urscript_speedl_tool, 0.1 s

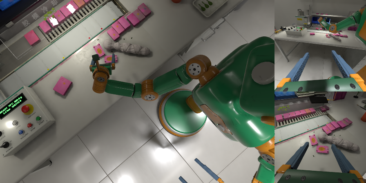R -174 887 322, -7 67 74, 100 0 10, 80. L 190 770 -173, -67 36 65, 65 -14 75, 80. Camera 1004, -1 99 17, 100 1 0

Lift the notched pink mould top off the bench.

speedl(in_tool([-0.085, 0.040, 0.113, 0.00, 0.00, 0.00]), a=5) # right
rq_move(0) # right
speedl(in_tool([0.000, 0.000, 0.000, 0.00, 0.00, 0.00]), a=5) # left
rq_move(0) # left
